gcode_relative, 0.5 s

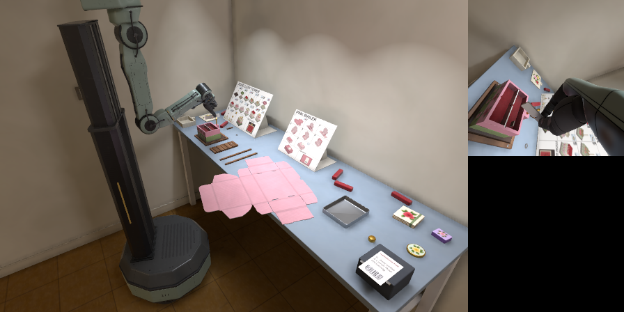R 418 291 186, 39 18 -90, -13 98 14, 0, tips 20 48 149, 22 66 151, 8 52 82, -14 50 73. Base. Camera 321 -1343 824, 11 86 -50, 99 -15 -5

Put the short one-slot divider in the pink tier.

G91 G1 X-0.7 Y-0.4 Z0.1 A-0.1 B0.2 C0.5 S0.0
M100 (base) -0.1 0.0 0.0
